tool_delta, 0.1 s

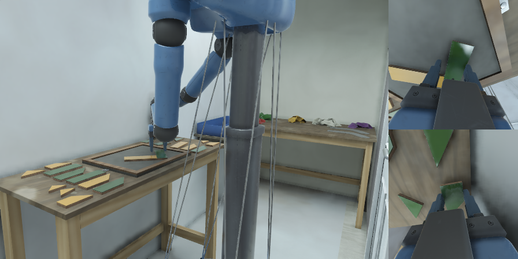R -220 362 1804, 0 100 0, -86 0 50, 49. L -175 356 1374, 0 100 0, 96 0 28, 57. Base. Camera 388, 0 18 98, 100 -2 0

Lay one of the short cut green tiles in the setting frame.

R517484484500500514490 L494464489500500479505 B500500500
